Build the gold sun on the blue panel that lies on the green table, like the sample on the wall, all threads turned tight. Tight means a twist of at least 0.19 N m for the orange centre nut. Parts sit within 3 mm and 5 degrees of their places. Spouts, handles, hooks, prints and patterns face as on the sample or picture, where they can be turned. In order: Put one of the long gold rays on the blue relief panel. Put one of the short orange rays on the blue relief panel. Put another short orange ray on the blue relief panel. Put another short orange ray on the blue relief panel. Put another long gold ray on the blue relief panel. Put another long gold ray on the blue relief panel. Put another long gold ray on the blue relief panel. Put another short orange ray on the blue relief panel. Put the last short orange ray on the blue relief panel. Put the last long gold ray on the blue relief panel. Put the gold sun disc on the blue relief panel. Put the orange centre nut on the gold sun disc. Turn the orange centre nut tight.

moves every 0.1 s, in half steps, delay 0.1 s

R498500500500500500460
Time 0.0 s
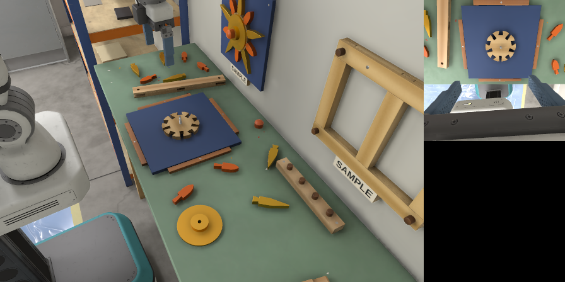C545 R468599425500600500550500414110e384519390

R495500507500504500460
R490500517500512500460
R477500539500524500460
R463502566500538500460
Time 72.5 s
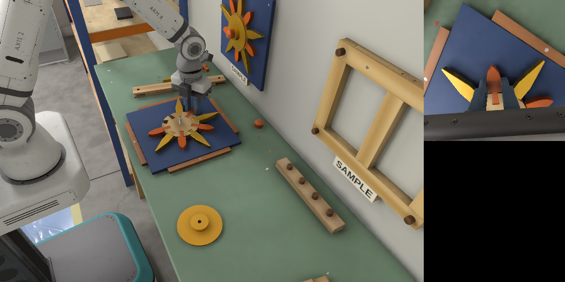C545 R486657439500600500588500452021e426533410

R498500500500500500500
hold
R498498498
R498488500
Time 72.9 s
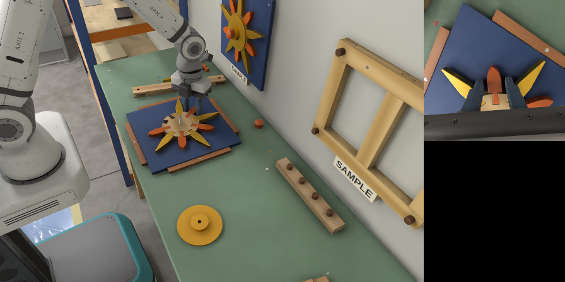C545 R486657439500600500588500452035e426533410

R498476500
R499460510500496498500
R499454522500490498500
R499466550500476500500
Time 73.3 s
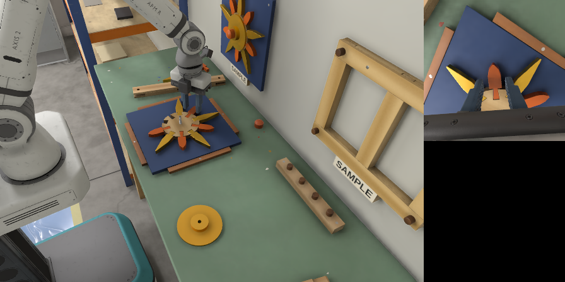C545 R486652439500600500588500453035e423531409

R499484579500464500500
R501498609498452498500
R501500627500444498500
R498500633500440498500
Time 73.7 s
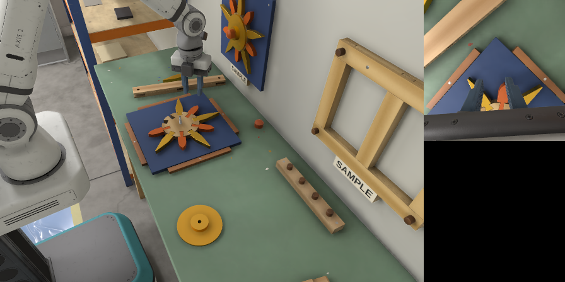C545 R486648455501600499597499476035e423533416

R500500635501438496500
R500500637503438496500
R500500637502440498500
R501500629502442498500
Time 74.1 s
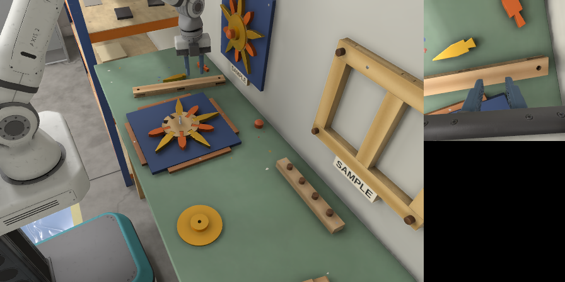C545 R487648484503600500598497521035e426541431

R500502619502446498500
R500504593502458498500
R499506564502470498500
R499508534502484498500
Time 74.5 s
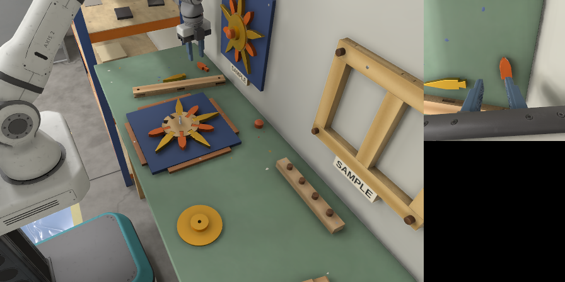C545 R487648510504600502583496556035e428551444

R498510512502494498500
R500508500
hold
R498500498
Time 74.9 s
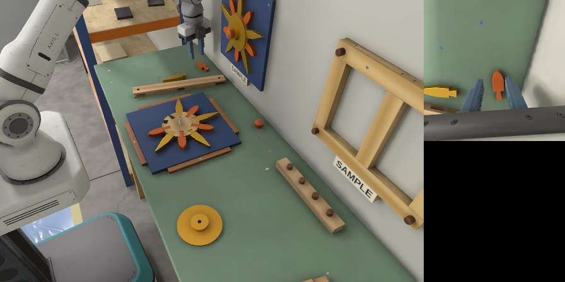C545 R487650514504600503578495562035e429554447

hold
R498500498500500500520
R501506494
R506512489500502500500
R510518483
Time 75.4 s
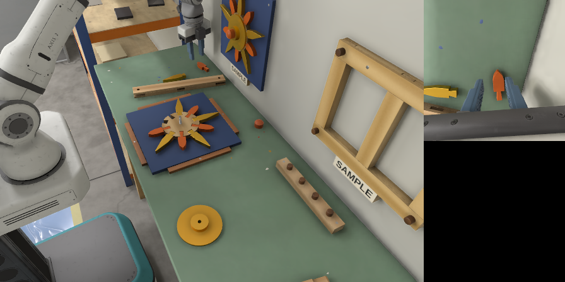C545 R487651514504600503578495562038e429554447

R513520480500504500500
R511522481
R506520487
R503518492
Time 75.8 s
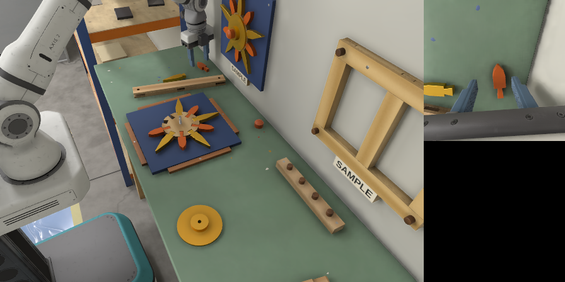C545 R489655510504600503579495561055e431555446

R501514496
R498510498
R498506500
R498504500
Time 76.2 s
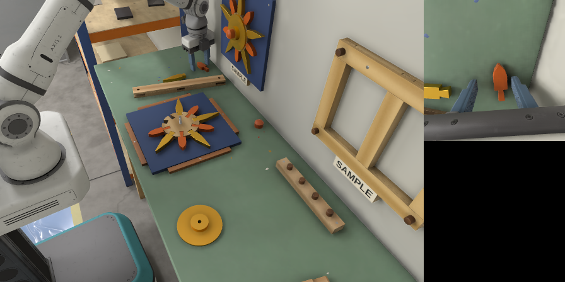C545 R490659509504600503579495561055e432556447

hold
hold
hold
R498498498500500500460
R498498498500500500460
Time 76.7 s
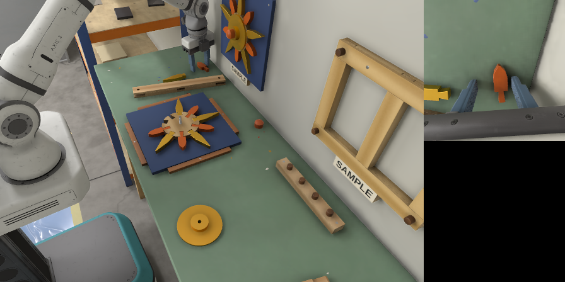C545 R490659509504600503579495561055e432556447

R498498500502500500460
R498500500502500500460
R498500498500500500463
hold
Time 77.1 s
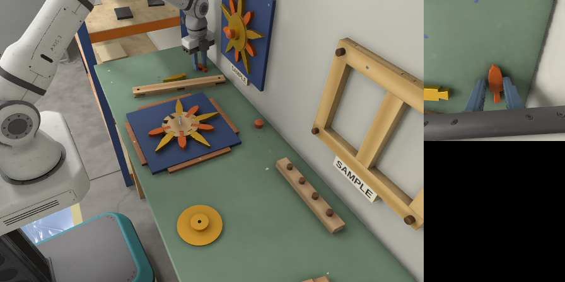C545 R490659509504600504579495561023e432556447

hold
hold
R500492500
R500482500
R498464498
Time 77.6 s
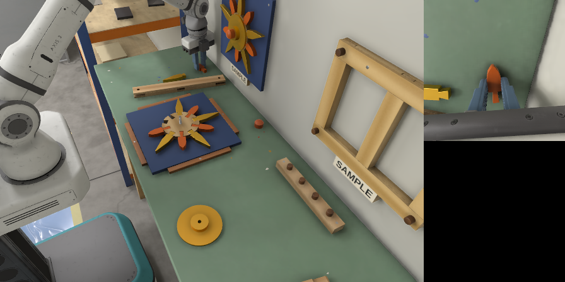C545 R490659509504600503579495561021e432556446

R495448491
R491448477
R486466456
R477482432500498500500
